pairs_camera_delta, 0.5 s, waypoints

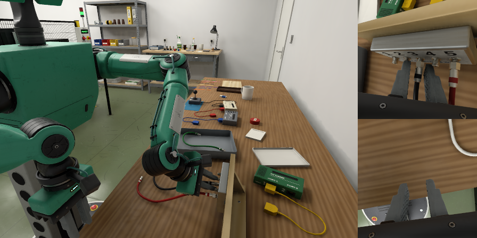R -211 228 431, 9 92 39, -33 39 -86, 26. L 101 193 609, 70 45 55, -22 87 -43, 21. Base. Camera 511, 0 -91 -41

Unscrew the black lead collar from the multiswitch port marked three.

R: position x=+0 y=-1 z=+1 | L: position x=+1 y=+2 z=+0 rotation rx=-6.6 ry=-0.8 rz=+2.1 grip=-14 | base forward=+0 left=+0 turn_left=+0.0
